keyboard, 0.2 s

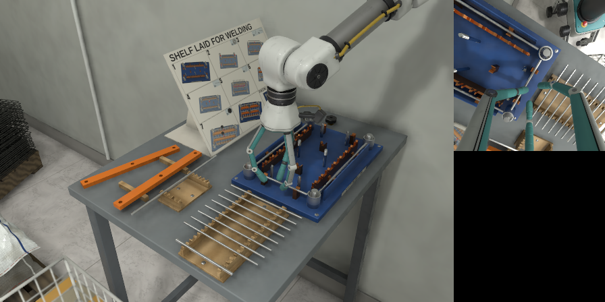R 99 584 774, -1 100 0, -63 0 -78, 31, tips 0 -9 200, 25 14 200, -25 14 200. Base. Camera 640, -2 55 84, 100 3 0

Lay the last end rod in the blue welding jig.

> a30 r4 s39 x1
